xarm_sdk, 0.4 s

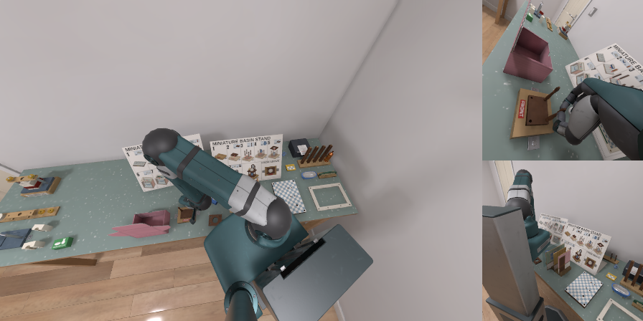R 399 223 70, 6 4 -100, 86 51 7, 0, tips 18 36 106, 19 55 108, 7 45 63. Base. Head -32 56. Camera 0 135 948, 48 -30 -83, -53 -85 0
arm.set_servo_cartesian([399.3, 223.5, 69.6, 175.7, -0.5, 120.6])
arm.set_gripper_position(0)
arm.move_thumb(17.6, 35.8, 105.6)
arm.move_index(18.8, 54.6, 107.6)
arm.move_middle(6.7, 44.5, 63.3)
base.move(0.0, 0.0, 0.0)
head.move(-32.3, 55.8)

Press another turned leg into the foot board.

arm.set_servo_cartesian([399.4, 223.1, 68.2, 175.7, -0.4, 120.6])
arm.move_thumb(19.4, 40.8, 103.7)
arm.move_index(19.8, 49.6, 104.6)
arm.move_middle(6.7, 45.5, 62.3)
base.move(0.2, 0.0, 0.0)
